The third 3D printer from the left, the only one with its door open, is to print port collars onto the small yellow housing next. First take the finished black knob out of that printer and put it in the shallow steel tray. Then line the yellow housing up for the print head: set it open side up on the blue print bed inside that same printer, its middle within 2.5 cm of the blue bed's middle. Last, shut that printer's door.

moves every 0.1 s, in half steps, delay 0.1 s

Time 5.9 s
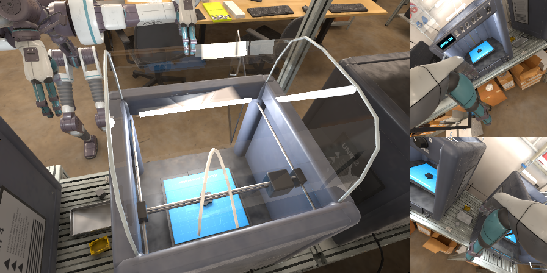C553 R393646394500600500526500403119t521486652i530630654m506630655e273610399 L492646487499600499474500597119t521514652i530370654m506370654e484669596

hold
Li499500500m500502500
Li497500500m500524498
Li494500500m500554482
Li493500499m502566454
Lm503547449
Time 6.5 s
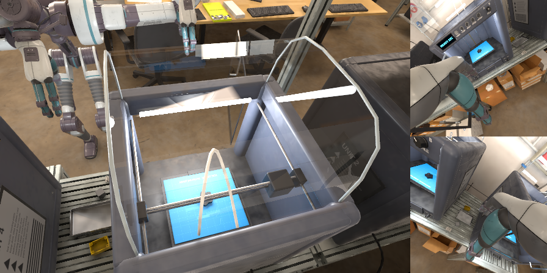C553 R393646394500600500526500403119t521486652i530630654m506630655e273610399 L492646487499600499474500597108t521514652i527370653m506399650e484669596

Lm502520464
hold
Lm500501492
Li499501500m500500494
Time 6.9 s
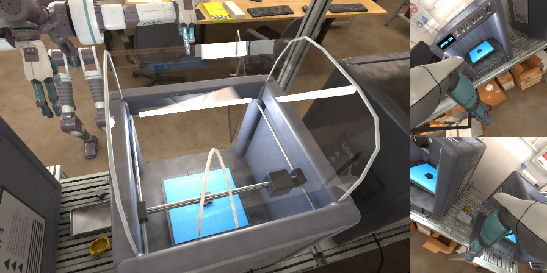C553 R393646394500600500526500403119t521486652i530630654m506630655e273610399 L492646487499600499474501597083t521514652i522374654m508446598e484669596

L498514497496498500500t500497501i499504501m500500496
L495538491488496503500t500493501i500506500
L493566485477492505500t500490501i500507499
L493590481471490506500t500489500i500508499
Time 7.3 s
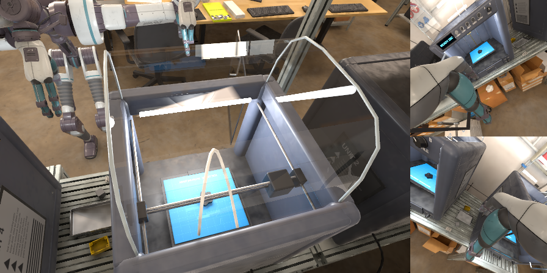C553 R393646394500600500526500403119t521486652i530630654m506630655e273610399 L491650486499600496473504596077t522510653i521380656m508446593e482671599

L491602473465488507500t500490500i500508499e427570577
L491602466463486508500t500490500i500509500e427570568
L495598456464486510500t500490500i500510500e434566554
L498592447462486511500t500489500i500511500e443562537
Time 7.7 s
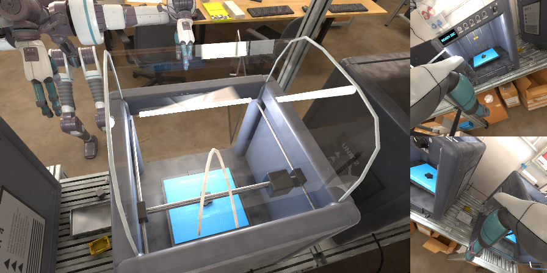C553 R393646394500600500526500403119t521486652i530630654m506630655e273610399 L489669479495596473464523590057t522497653i521392654m508446593e469684613

L501584436463484513500t500489500i500511500
L506576429464482515500t500489500i501511500
L510566417467482515500t500490500i500506500
L515558409468482517500t500490500i500504500
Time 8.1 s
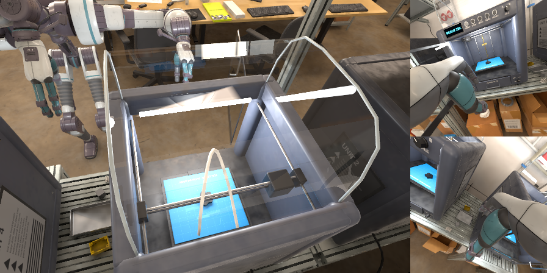C553 R393646394500600500526500403119t521486652i530630654m506630655e273610399 L490686465491586450452540578037t522483653i522405655m508446593e461695616

L517548401469482519500t500502500i499500500
L519538397471482518500t500496499i501509499m500500499
L521530396475484517500t499500500i500501500m500499500e532552422
L521524403480484517500t500496500i500502500m500500501e530548419
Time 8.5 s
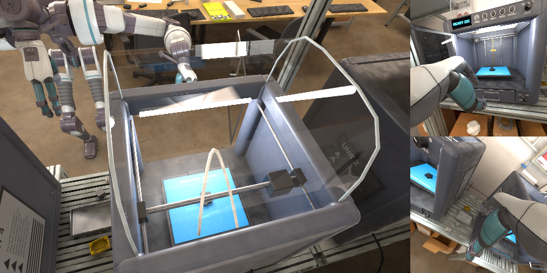C553 R393646394500600500526500403119t521486652i530630654m506630655e273609399 L494696445488572432437547562030t522478653i522410654m508446592e466706606

L519520409483484518500t500496501e523556411
L519518409486482520500t501491499i501509499m500500499e517564405
L521516408491482520500t500499500i500499500m500499500
L523514407494482520500t500501500i500499500
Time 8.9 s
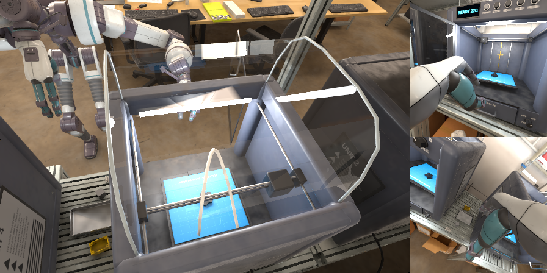C553 R393646394500600500526500403119t521486652i530630654m506630655e273610399 L498700425487562423425544549022t522472653i522413654m508446593e472716588

L523510407496480521500m500500501
L522506409500480523500
L521502415506482525500e527506395
L521502419509482523500e531490397
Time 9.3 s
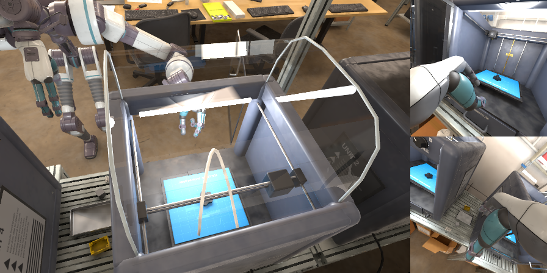C553 R393646394500600500526500403119t521486652i530630654m506630655e273609399 L503702405487558419413532537023t522473653i522412654m508445593e476724566

L522498421511482522500
L523498423512482523500
L525498422512482521500
L528500420512482516500
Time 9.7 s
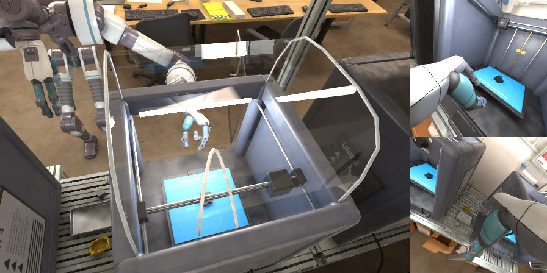C553 R393646394500600500526500403119t521486652i530630654m506630655e273610399 L507702389486561422405514528023t522473653i522412654m508446593e482722544

L530498419511482514500
L533500412511482510500e479504370
L537500407510480505500e474498368
L535502418508482502500
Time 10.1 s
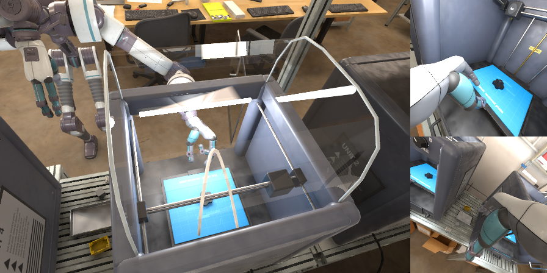C553 R393646394500600500526500403119t521486652i530630654m506630655e273610399 L514703372488565425401501517023t522473653i522412654m508446593e481722519

L529500440506486499500
L518502468503492498500
L509498488
L502500499
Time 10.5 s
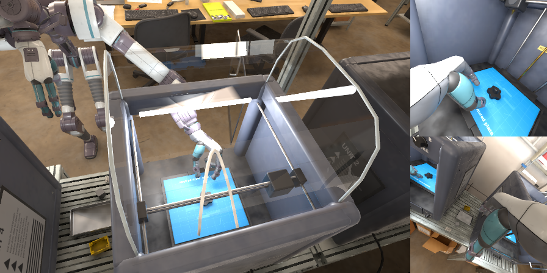C553 R393646394500600500526500403119t521486652i530630654m506630655e273610399 L520703359494569428400500508023t522473653i522412654m508446593e477720501

L500500500500498500500
hold
hold
L500502488
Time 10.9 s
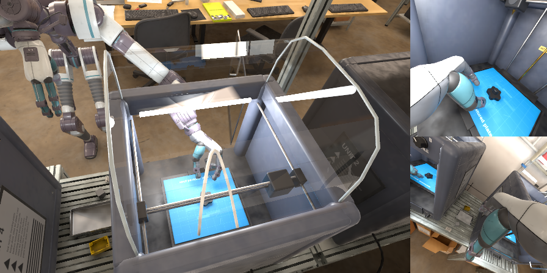C553 R393646394500600500526500403119t521486652i530630654m506630655e273610399 L520703358495569428400500507023t522473653i522412654m508446593e477720501

L500502472
L498504454
L497504445
L497506448
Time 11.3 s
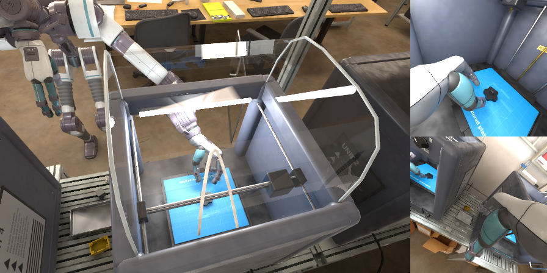C553 R393646394500600500526500403119t521486652i530630654m506630655e273610399 L520704353495569428400500507023t522473653i522412654m508446593e475720495

L498506459
L498508466e491494473
L498510471e492494479
L499506479
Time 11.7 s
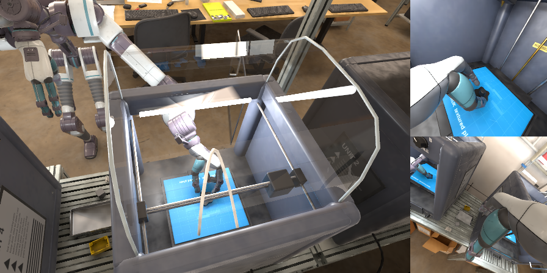C553 R393646394500600500526500403119t521486652i530630654m506630655e273610399 L520705344494569428400500507023t522473653i522412654m508446593e472718487

hold
L499502498
Lt500498500i500499500
Lt500495500i500502500
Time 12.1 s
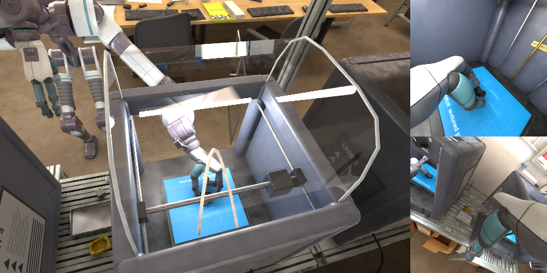C553 R393646394500600500526500403119t521486652i530630654m506630655e273610399 L520706341495569428400500507023t522473653i522412654m508446593e471718485

Lt500494500i500503500
Lt500495500
Lt500496500i500503500
Lt499496500i500503500
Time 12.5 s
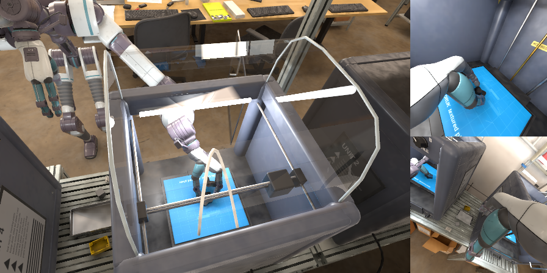C553 R393646394500600500526500403119t521486652i530630654m506630655e273610399 L520706341495569428400500507016t522467653i523414654m508446593e471718485

Lt499496500i500503500
Lt500496500i500503500
Lt500496500i500503500
Lt500496500i500503500
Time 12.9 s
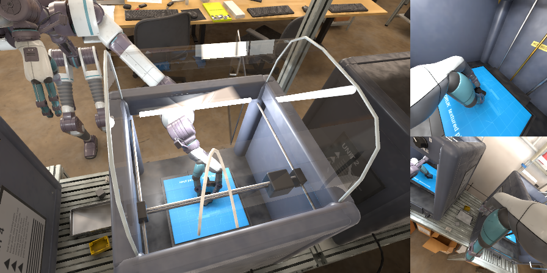C553 R393646394500600500526500403119t521486652i530630654m506630655e273610399 L520706341495569428400500507009t521462653i523418654m508446593e471718485

Lt500496500i500504500
Lt500496500
Lt500496500i500504500
Lt500499500i500501500
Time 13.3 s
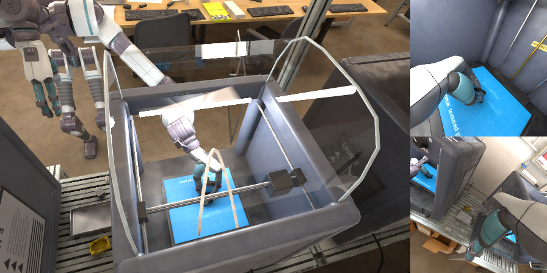C553 R393646394500600500526500403119t521486652i530630654m506630655e273610399 L520706341495569428400500507003t521457654i523421655m508446593e471718485

Lt500496498i500504499m500500498
Lt500492497i501508498m500501496
Lt501490497i502509497
Li501510497m500500496
Lm500500496
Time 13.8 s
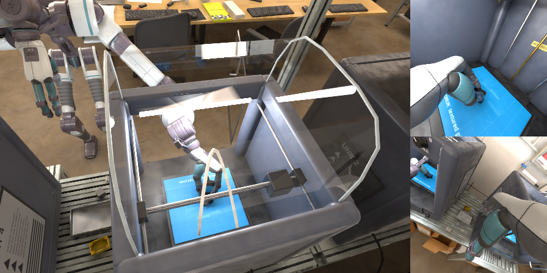C553 R393646394500600500526500403119t521486652i530630654m506630655e273610399 L520706341495569428400500507001t521456653i524422655m508446590e471718485

L499492503m500500496
L500480507m500500496
L502478520
L503486536t502490497m500500496
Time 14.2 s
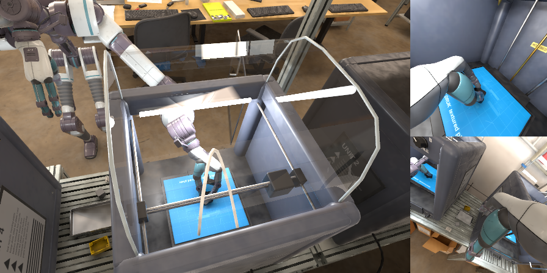C553 R393646394500600500526500403119t521486652i530630654m506630655e273610399 L520705342495569428400500507001t521456653i524423654m509446585e471717485

L503494540
L505496535m500500497
L502498520500500500500m500499498
hold
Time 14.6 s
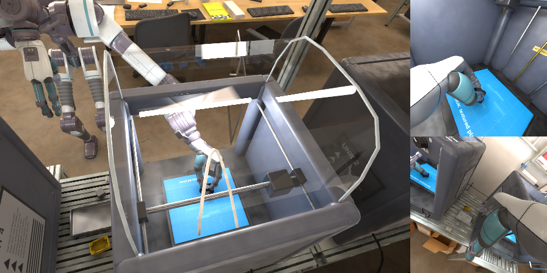C553 R393646394500600500526500403119t521486652i530630654m506630655e273610399 L520702349495569428400500507001t521456653i524423654m509446581e474718491

Lm500498498
hold
hold
L489500513500502500500
L475500532500504500500e513508537
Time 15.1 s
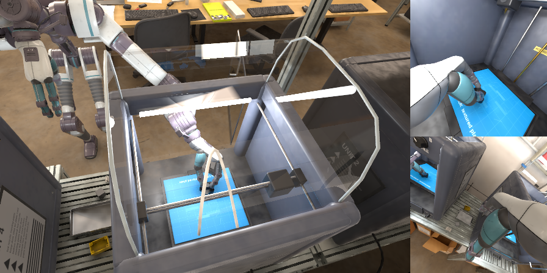C553 R393646394500600500526500403119t521486652i530630654m506630655e273610399 L520702350495569428400500507002t521456653i524423654m509444578e474719492

L456500555500508500500e518514561
L443500572500512500500e520518579
L432500581500514500500e516518588
L430500585499516503500e516514591
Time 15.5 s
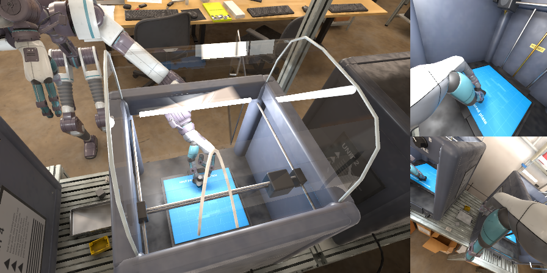C553 R393646394500600500526500403119t521486652i530630654m506630655e273610399 L512703360492569428401501512002t521456653i524423654m509444578e477722503

L428502586501516502500e516510591
L428504586501516502500e513508590
L425502581501516502500e510504585
L423502577501516502500e507502580
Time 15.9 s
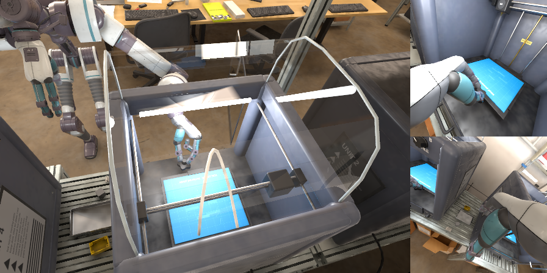C553 R393646394500600500526500403119t521486652i530630654m506630655e273610399 L496703377485568429402501522002t521456653i524423654m509444578e479725522

L415506572503516501500
L411508566503518501500
L405510555505518501500
L400514544506516499500
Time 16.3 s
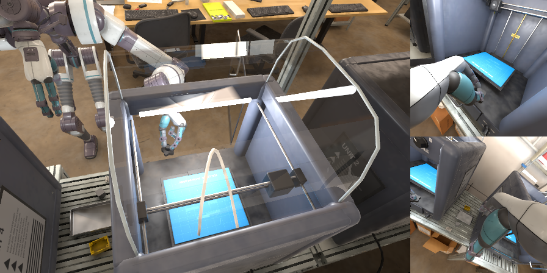C553 R393646394500600500526500403119t521486652i530630654m506630655e273610399 L478703392477569431405501532002t521456653i524423654m509444578e479726538

L396516528506514499500e495506508
L392520514506514499500e494508487
L391522498507512500500e489514462
L392524484506508499500e479526438
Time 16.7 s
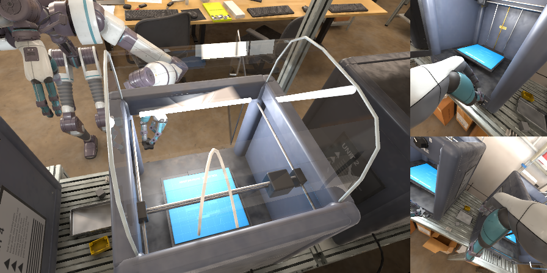C553 R393646394500600500526500403119t521486652i530630654m506630655e273610399 L456707399472571436409501541002t521456653i524423654m509444578e478728540

L396524467506504499500e468534416
L400528455506500499500e457540402
L406528442504496500500e446542395
L411528435503494501500e437542393
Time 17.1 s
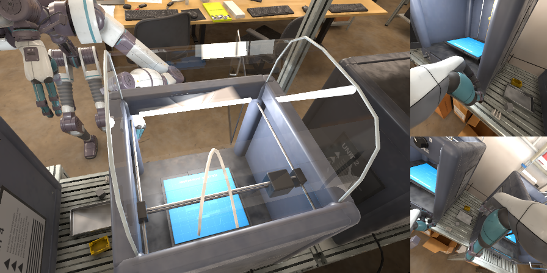C553 R393646394500600500526500403119t521486652i530630654m506630655e273609399 L435712393471574440410500544002t521456653i524423654m509444578e472735524

L419528425502490499500e431538394
L425528419500488500500e428532396
L434528414500488500500e429524405
L442530411498490501500e430518416
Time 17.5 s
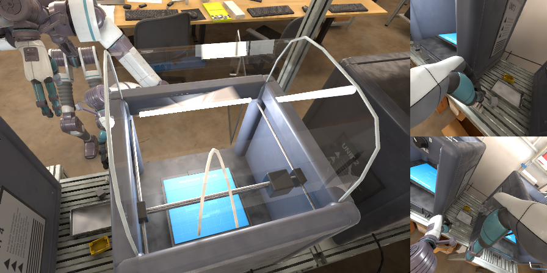C553 R393646394500600500526500403119t521486652i530630654m506630655e273609399 L418719378475575439407500538002t521456653i524423654m509444578e458743502

L456528405496492500500e437510426
L471530398496494500500e446504434
L490528394494496501500e459498443
L504528395492498502500e468494454
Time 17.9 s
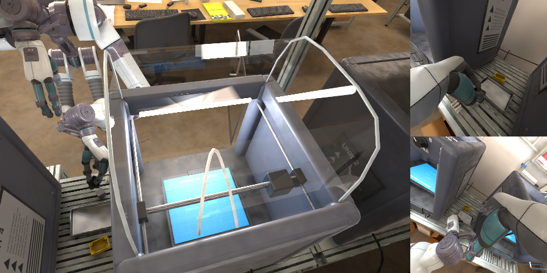C553 R393646394500600500526500403119t521486652i530630654m506630655e273610399 L409725357478574437405500532002t521456653i524423654m509444578e445745485

L512536404e475494466
L513546417494500501500e477498477
L507556442e481508493
L504558467e487514506
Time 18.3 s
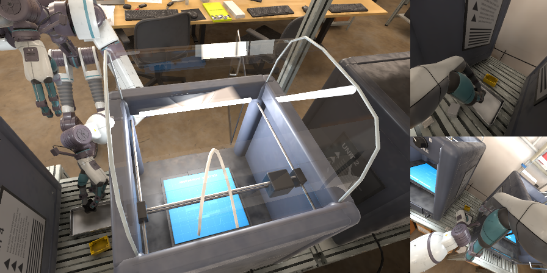C553 R393646394500600500526500403119t521486652i530630654m506630655e273610399 L410732337478572434405500531002t521456653i524423654m509444578e438744476

L502550487e492514514
L503540498e496512516
L503524501e498508513
L501510502498500501500e500506507
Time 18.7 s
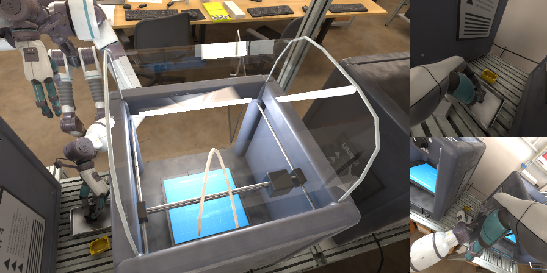C553 R393646394500600500526500403119t521486652i530630654m506630655e273609399 L410743332478571434405500531002t521456653i524423654m509444578e436746477

Le502502503
hold
hold
hold
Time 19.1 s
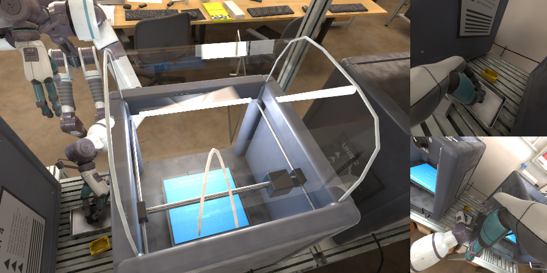C553 R393646394500600500526500403119t521486652i530630654m506630655e273610399 L410744332478571433405500531002t521456653i524423654m509444578e436747478

Lt502494499i501506499
Lt500499500i500501500
Lt500501500i500499500
hold
Lt500501500
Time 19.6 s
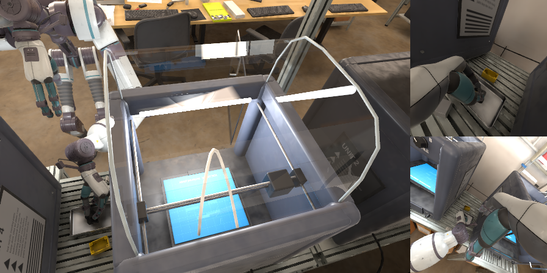C553 R393646394500600500526500403119t521486652i530630654m506630655e273610399 L410744332478571433405500531004t521457653i523421655m509444578e436747478

Li500499500
Lt500504500i499496500
Lt500510500i499492500m500501505
Lt500511500m500501507
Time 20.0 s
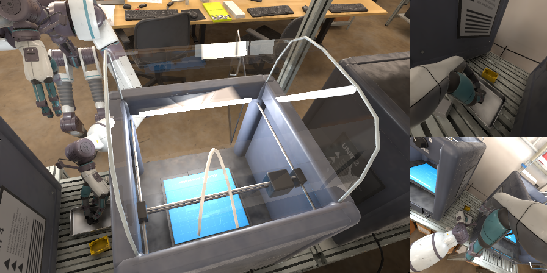C553 R393646394500600500526500403119t521486652i530630654m506630655e273610399 L410744332478571433405500531007t521459653i523420655m509444578e436747478

Lm500500507
Li500499500m500500507
Li500501500m500499504
L501494502500498500500m500500503
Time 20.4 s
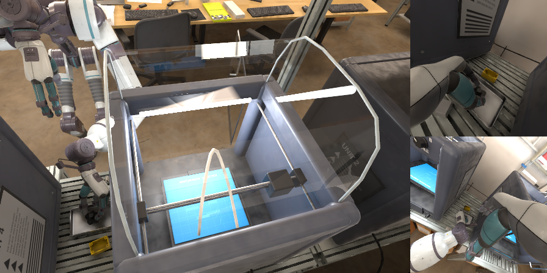C553 R393646394500600500526500403119t521486652i530630654m506630655e273610399 L410744332478571433405500531020t521469653i522413655m509445587e436747478

L501474506500496500500m500500503
L505456509503490501500t500503500i499498500
L516446507507482503500t500506500i499494500m500500502e491482466
L527450502510474505500t500509500i499491500m500501502e487476456
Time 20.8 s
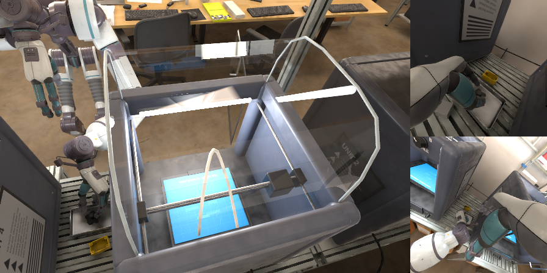C553 R393646394500600500526500403119t521486652i530630654m506630655e273610399 L411739334480571433404499528021t521470653i522413655m509445591e435746476

L536468497512470504500t500511500i499490500
L536486490515468505500t501511500i500490500
L532500480515466505500t500512500i500489500
L526504470513466506500t500511500i500489500
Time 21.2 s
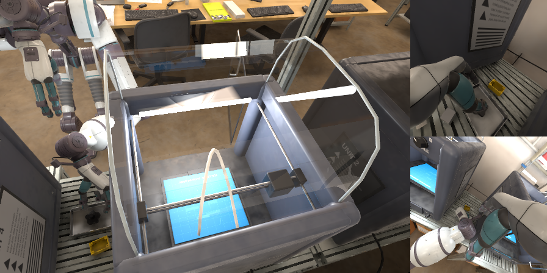C553 R393646394500600500526500403119t521486652i530630654m506630655e273610399 L418732333490576435401494508038t521482653i521401655m509446593e432742467

L518510464512466504500t500511500i500489500
L512512462511470503500t500508500i500492500
L505512469508476502500
L504508479505484501500e478474467
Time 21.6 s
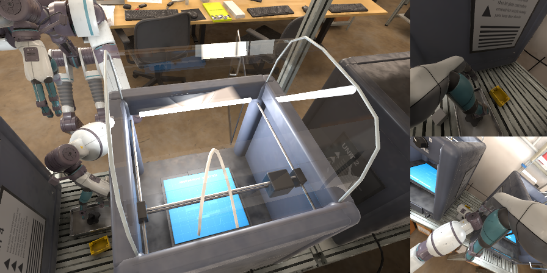C553 R393646394500600500526500403119t521486652i530630654m506630655e273610399 L423734327501581441402490484058t521496653i521388655m509446593e422736455

L501504490503492501500e492484484
hold
hold
L499500498
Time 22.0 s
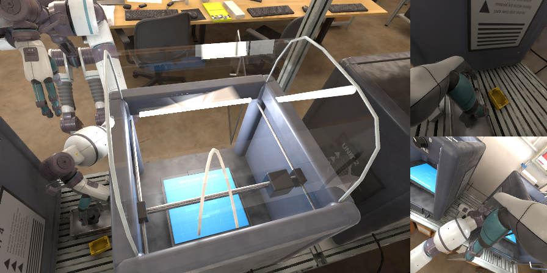C553 R393646394500600500526500403119t521486652i530630654m506630655e273610399 L423735324505582443403489477061t521498653i521386655m509446593e419732451

L500502493t500503500i500497500
L504510476495502499500t500505500i500495500
L511518456489506497500
L512526439486508497500
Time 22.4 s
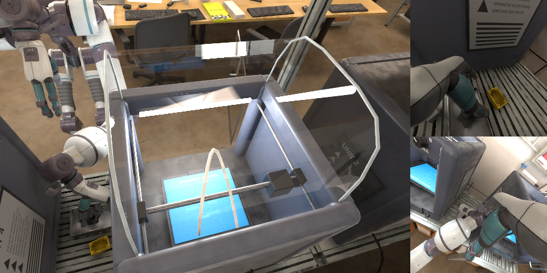C553 R393646394500600500526500403119t521486652i530630654m506630655e273609399 L424736322505581442403490477065t521500653i521383655m509446593e419732450

L513530436486506497500
L507534449489504497500
L504536465e496496493
L500536477496502500500
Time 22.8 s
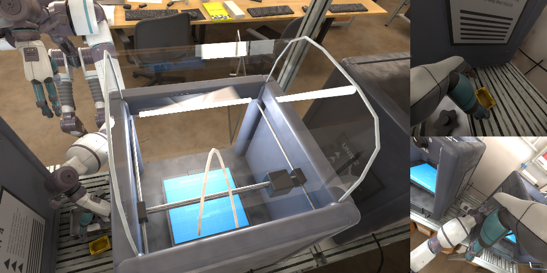C553 R393646394500600500526500403119t521486652i530630654m506630655e273609399 L426742310504576436402490482069t521503653i521381655m509446593e417731448

L500532484
L498518492
L499506498
hold
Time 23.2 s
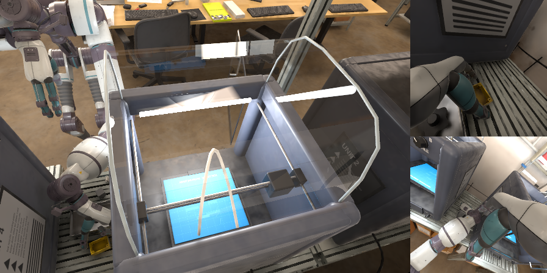C553 R393646394500600500526500403119t521486652i530630654m506630655e273610399 L426748306503575434402490483069t521503653i521381655m509446593e416730447

Lt500498500i500501500
Lt500495500i500504500
hold
Lt500496500i500504500
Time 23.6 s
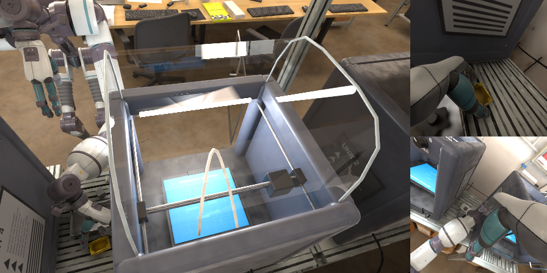C553 R393646394500600500526500403119t521486652i530630654m506630655e273610399 L426748306503575434402490483064t521499653i521384655m509446593e416731447

Lt500496500i500504500
Lt500496500
Lt500496500i500503500
Lt500496500i500504500
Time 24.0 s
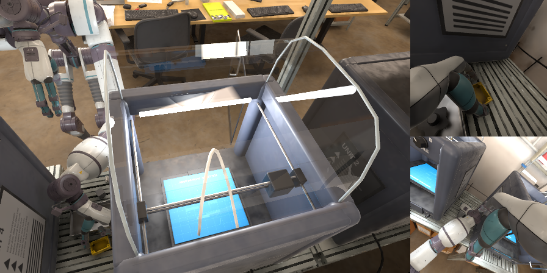C553 R393646394500600500526500403119t521486652i530630654m506630655e273610399 L426748306503575434402490483057t521495653i521388655m509446593e416731447

Lt500496500
Lt500496500i500504500
Lt500496500i500504500
Lt500496500i500504500
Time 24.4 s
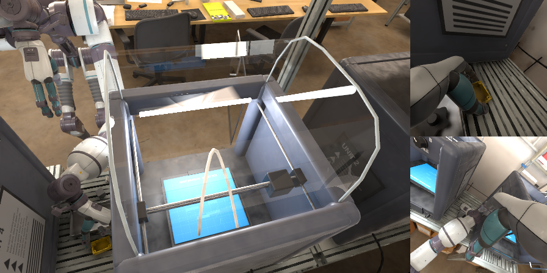C553 R393646394500600500526500403119t521486652i530630654m506630655e273610399 L426748306503575434402490483050t521490653i521393655m509446593e416731447

Lt500496500i500504500
Lt500496500i500504500
Lt500496500i500504500
Lt500496500i500504500
Lt500498500i500502500
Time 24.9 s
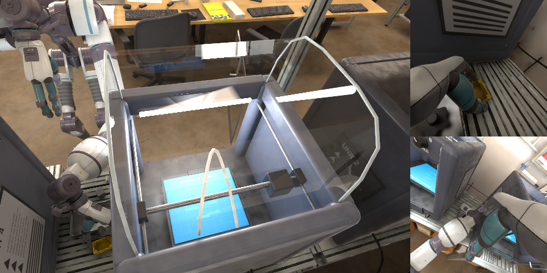C553 R393646394500600500526500403119t521486652i530630654m506630655e273610399 L426748306503575434402490483043t521485653i521398655m509446593e416731447

Lt501493499i501507499m500500497
Lt501487499i501513499m500501496
Lt501487499i502513499m500500496
Lt500485499i501515499m500500496
Lm500500496
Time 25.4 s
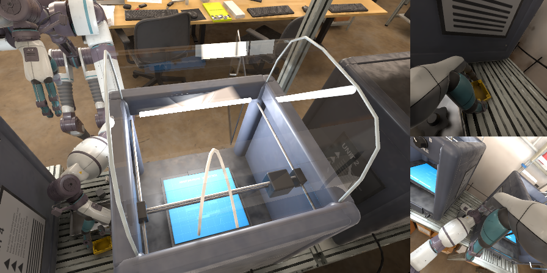C553 R393646394500600500526500403119t521486652i530630654m506630655e273610399 L426748306503575434402490483040t521484653i522400655m509446588e416731447

L500496500m500500496
L500482500m500500496
L502466503
L508454509t502486499m500500496
